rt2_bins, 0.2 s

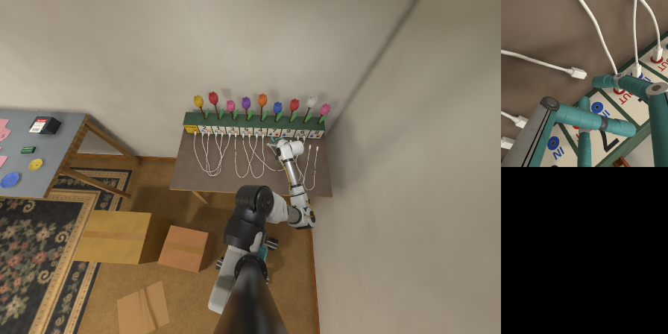R 48 -732 903, 48 -43 -77, 57 -51 64, 46, tips 0 54 154, 15 9 200, -15 9 200. Base. Head -72 66. Camera -12 -66 1991, 13 -38 -91, -95 -31 0

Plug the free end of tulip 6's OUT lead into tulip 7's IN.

0 129 128 111 128 128 128 188 128 128 128 128 128 128 128 128 128 128 128 128 128 128
